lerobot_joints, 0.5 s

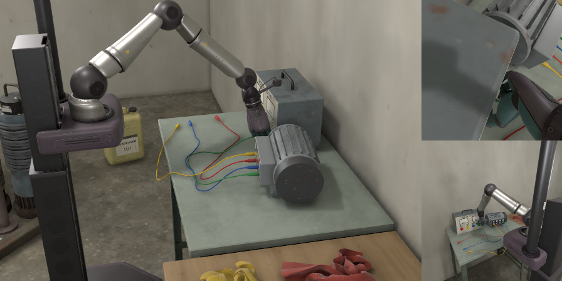R joints -27 62 -26 77 14 34 104, 675 83 58, 30 42 -86, 0 -90 -44, 24, tips 17 20 107, 16 75 107, 7 44 69, -10 42 60, -22 40 55. Torso joints 756. Base. Camera 140 -1697 1010, 16 87 -46, 98 -19 -2
{"j1.pos": -26.6, "j2.pos": 62.2, "j3.pos": -26.4, "j4.pos": 76.7, "j5.pos": 14.0, "j6.pos": 33.7, "j7.pos": 104.0, "grip.pos": 25, "thumb_x.pos": 16.7, "thumb_y.pos": 19.9, "thumb_z.pos": 106.9, "index_x.pos": 16.3, "index_y.pos": 74.8, "index_z.pos": 107.1, "middle_x.pos": 6.7, "middle_y.pos": 43.6, "middle_z.pos": 68.8, "ring_x.pos": -9.5, "ring_y.pos": 41.5, "ring_z.pos": 59.6, "little_x.pos": -21.5, "little_y.pos": 40.0, "little_z.pos": 54.9, "t1.pos": 756.1, "forward.pos": 0.0, "left.pos": 0.0, "turn_left.pos": 0.0}

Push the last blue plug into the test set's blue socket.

{"j1.pos": -33.7, "j2.pos": 48.5, "j3.pos": -26.6, "j4.pos": 96.8, "j5.pos": 8.9, "j6.pos": 20.5, "j7.pos": 95.8, "grip.pos": 24, "thumb_x.pos": 16.7, "thumb_y.pos": 20.0, "thumb_z.pos": 106.9, "index_x.pos": 16.3, "index_y.pos": 73.4, "index_z.pos": 107.6, "middle_x.pos": 6.7, "middle_y.pos": 43.6, "middle_z.pos": 73.7, "ring_x.pos": -10.2, "ring_y.pos": 41.1, "ring_z.pos": 65.5, "little_x.pos": -21.6, "little_y.pos": 40.1, "little_z.pos": 57.8, "t1.pos": 756.1, "forward.pos": 0.2, "left.pos": 0.0, "turn_left.pos": 0.0}
